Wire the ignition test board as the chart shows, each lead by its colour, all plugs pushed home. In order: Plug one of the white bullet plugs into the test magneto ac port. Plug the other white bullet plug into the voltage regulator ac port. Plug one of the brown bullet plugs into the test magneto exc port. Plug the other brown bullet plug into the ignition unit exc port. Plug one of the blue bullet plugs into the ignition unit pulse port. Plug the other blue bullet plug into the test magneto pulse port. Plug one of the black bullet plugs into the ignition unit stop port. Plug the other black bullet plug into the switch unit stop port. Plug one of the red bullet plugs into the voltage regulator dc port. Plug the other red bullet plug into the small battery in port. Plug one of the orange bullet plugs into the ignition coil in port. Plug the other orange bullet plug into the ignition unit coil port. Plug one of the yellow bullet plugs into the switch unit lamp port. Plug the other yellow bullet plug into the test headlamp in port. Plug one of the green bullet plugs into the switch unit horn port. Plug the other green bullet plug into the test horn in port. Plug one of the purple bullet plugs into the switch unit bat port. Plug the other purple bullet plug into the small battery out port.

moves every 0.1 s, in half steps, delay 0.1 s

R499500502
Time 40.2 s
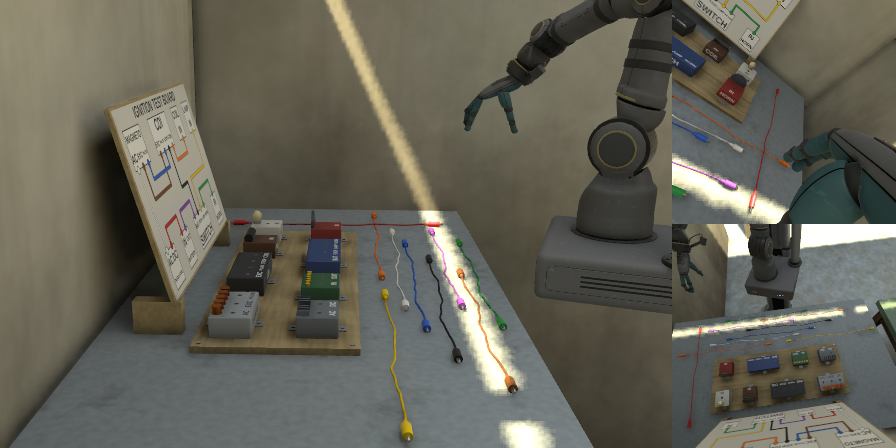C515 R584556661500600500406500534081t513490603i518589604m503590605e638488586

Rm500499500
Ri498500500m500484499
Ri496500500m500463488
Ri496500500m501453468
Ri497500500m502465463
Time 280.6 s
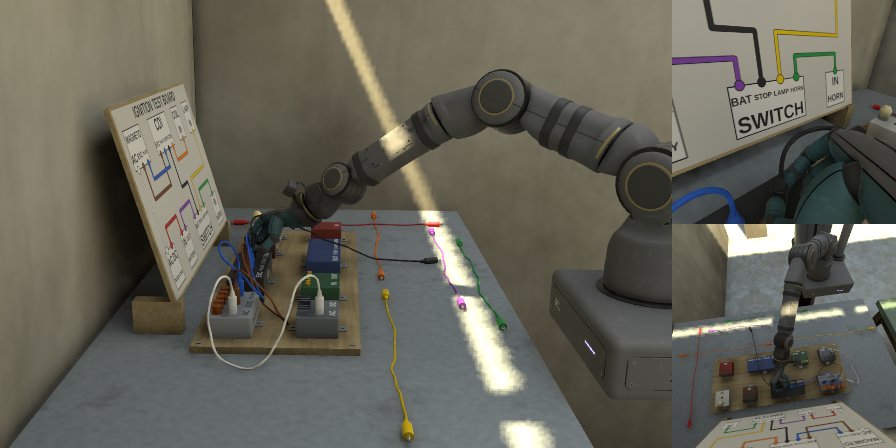C515 R463603583444576469451499587003t515527590i515548592m506538553e566531548

Rt502519489i504482488
R500502500t502521488i505480486
R500504500t502522487i505480485
R500506500
R501510498i505479484
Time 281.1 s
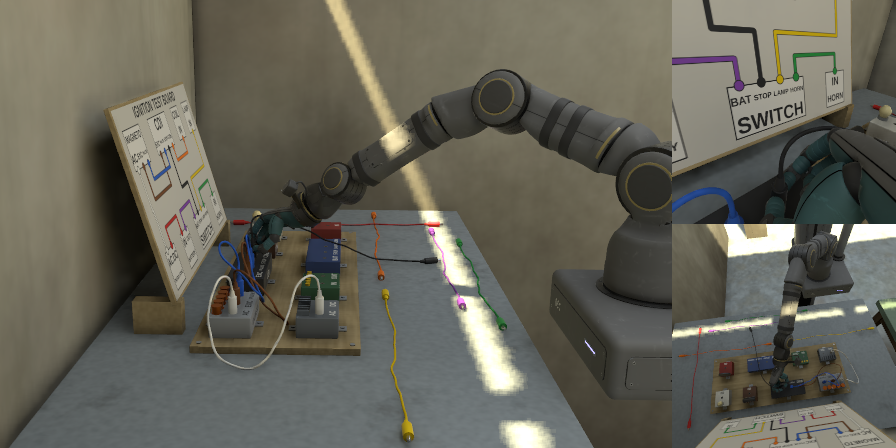C515 R463603583443576469451499587003t515527591i515548592m506538553e566531548

R499512497
R500512496
R500512496
R500512496
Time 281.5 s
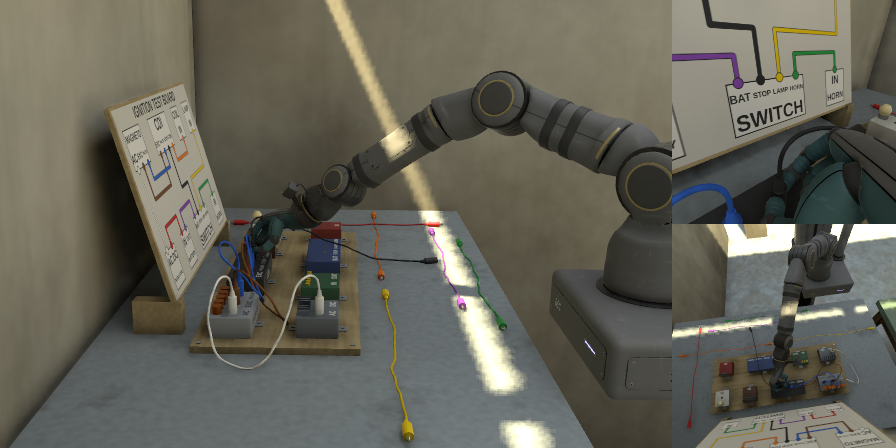C515 R463604583443576469451499587003t515527591i515548592m506538553e566531548

hold
hold
hold
hold
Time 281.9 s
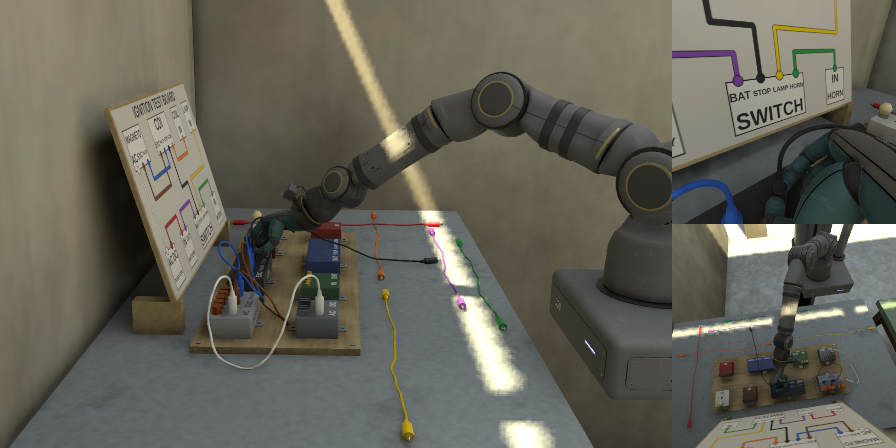C515 R463604583443576469451499587003t515527591i515548592m506538553e566532548

hold
hold
hold
hold
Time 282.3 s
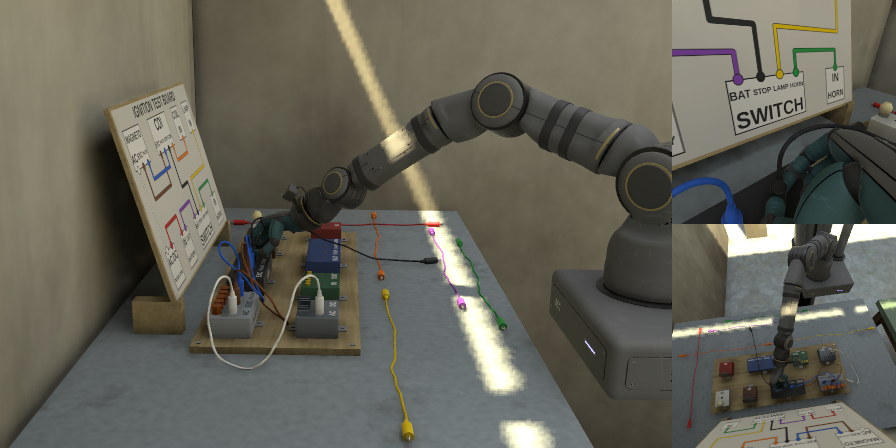C515 R463605583443576469451499587003t515527591i515548593m506538553e566532548

hold
hold
hold
R499504497
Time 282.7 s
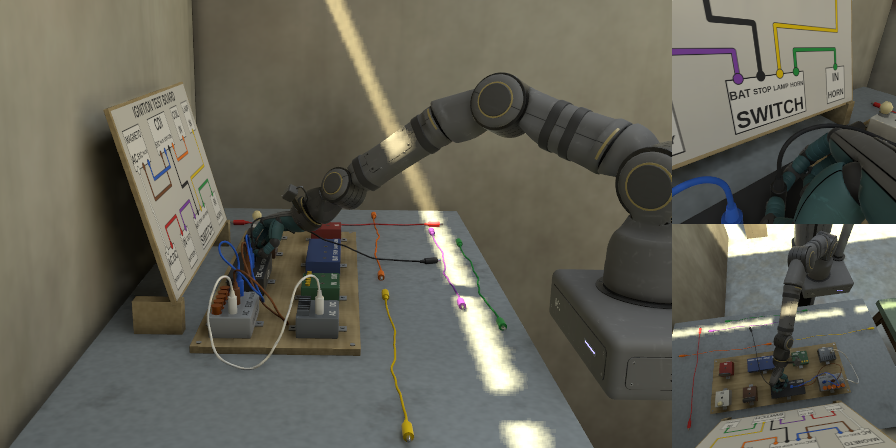C515 R463605583443576469451499587003t515527591i515548593m506538553e566532548

R499506497
R499508497
R499510497
hold
R500512496
hold
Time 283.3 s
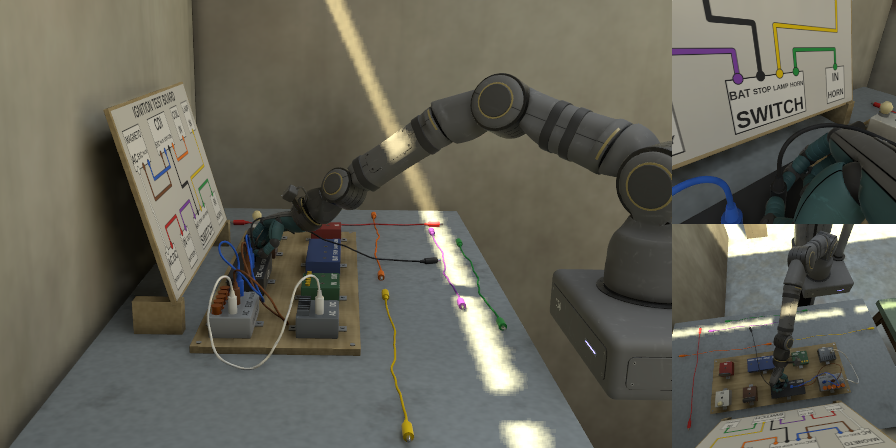C515 R463605583443576469451499587003t515527591i515548593m506538553e566532548

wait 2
R499506497t501512494i502488493
R498502499500500500500t499500500i500499500
R498498499t500499500i500501500
R498496499503500499500t499498500i499502500
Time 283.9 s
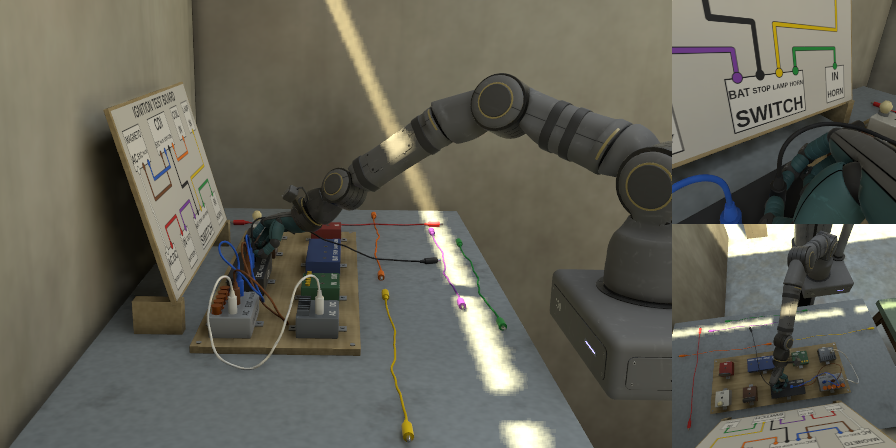C515 R463605583443576469451499587004t516527591i516548593m506538553e566532549

R498494499508500488500t500498500i499502500
R498490499512500477500t500497500i499503500
R498484499517500466500t499496500i499506500m500499504
R498478499521500463500t499498500i499504499m500500505
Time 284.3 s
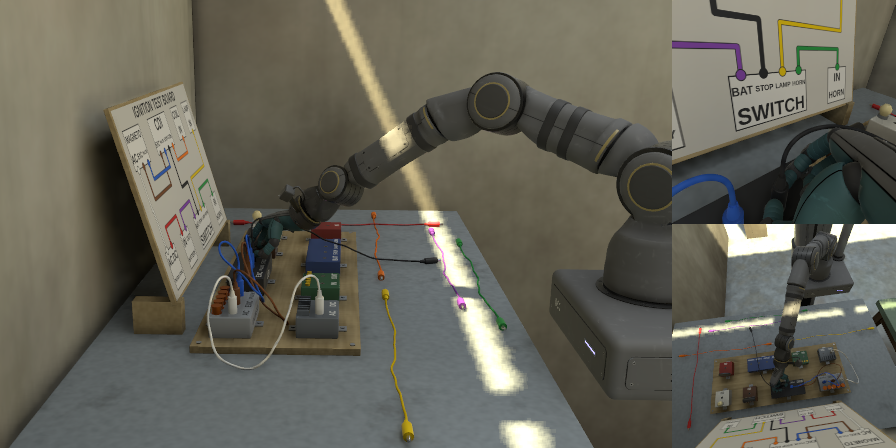C515 R463605583448581472451499587008t515524591i515551593m506538553e564531545

R498474499522500462500t500501500i500502499m500500505
R498474499523500460500m499500505
R498474499521500459500t500501500m499499504
R498474499520500461500m500499503
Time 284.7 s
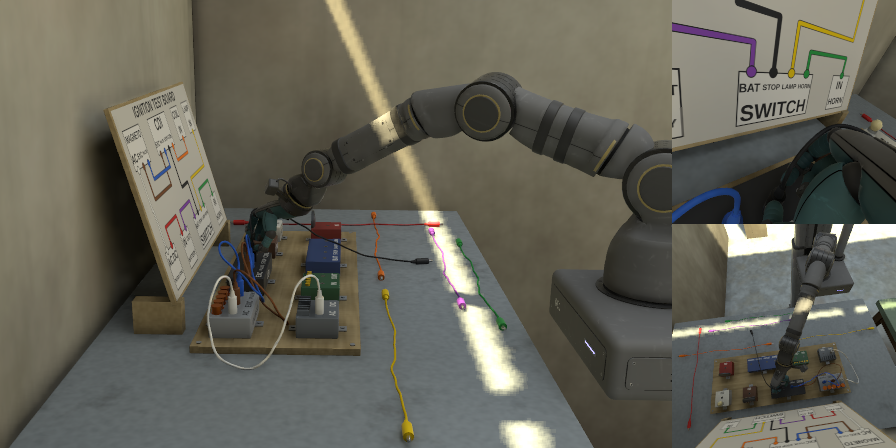C515 R463602583466592481450499587009t515524591i515554592m505537560e558531534

R498480499515500472500m500500502
R500488500511500483500
hold
hold
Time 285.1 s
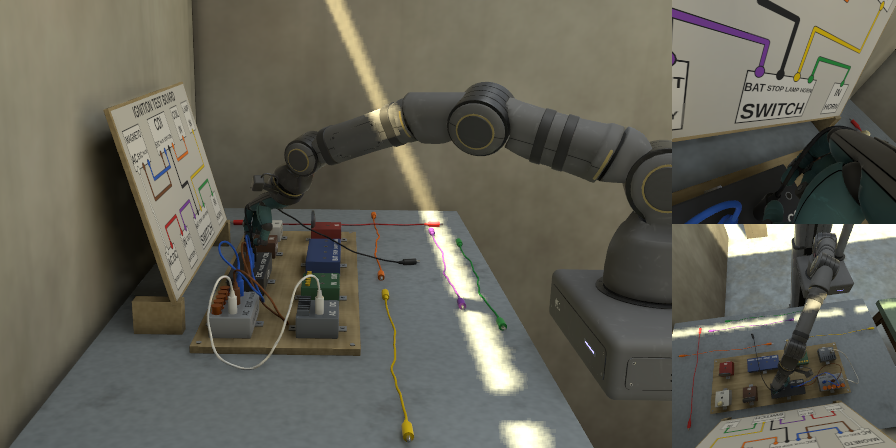C515 R464600583480597489450500587009t515524591i515555592m505537562e555535529

hold
hold
Rt500505500i501495500
R500498500
R498498499i500495500
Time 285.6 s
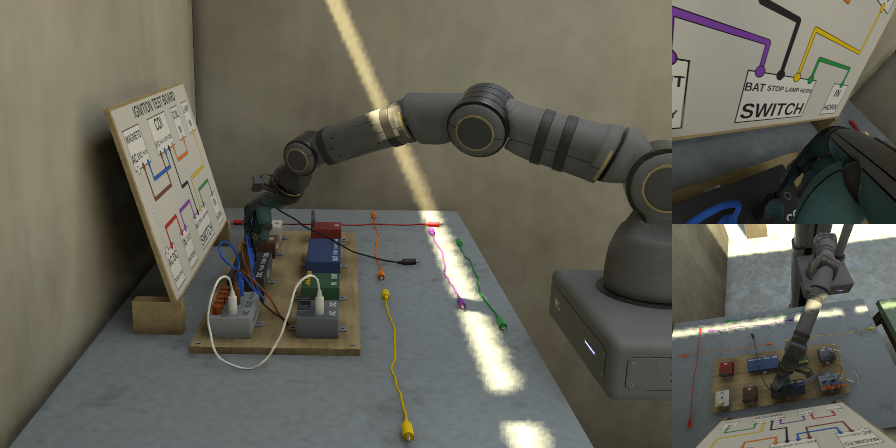C515 R464600583480597489450499587006t515526591i515552592m505537562e554535529

Ri500495500
Ri500495500
R500500500t500502500i501495500
Rt500504499i501495499
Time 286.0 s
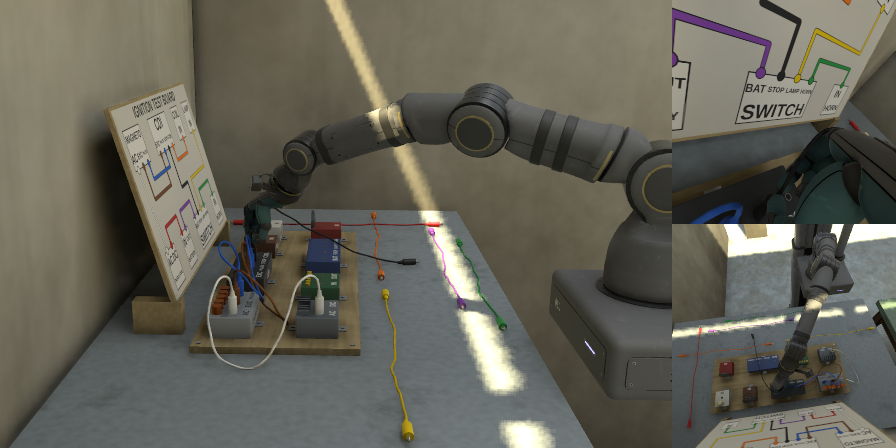C515 R463599583480597489450499587000t515529591i515547592m505537562e554535529

Ri501495499
Rt500504500i500499500
Rt500505497i500495497
Rt502514491i503486490m500500498
Rt503522484i505479482m500500497
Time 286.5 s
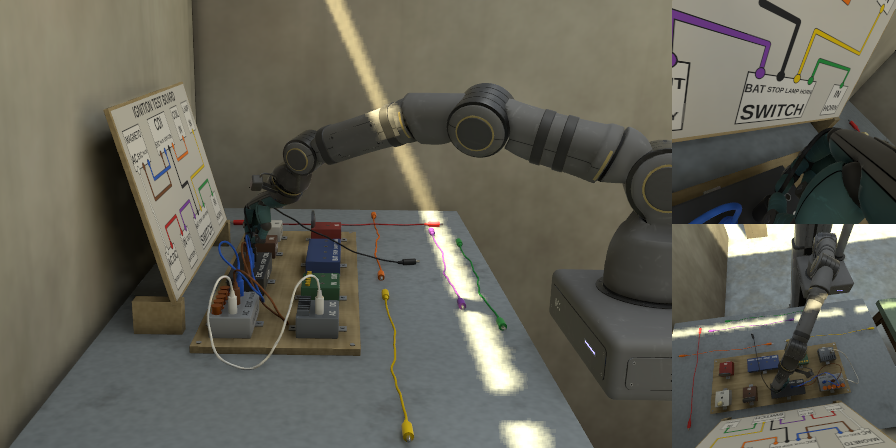C515 R463599583480597489450499587000t515531591i516545593m505537562e554535529

Rt504524482i506478480
Rm500500497
hold
Ri506477479m500500497
Rt504524481
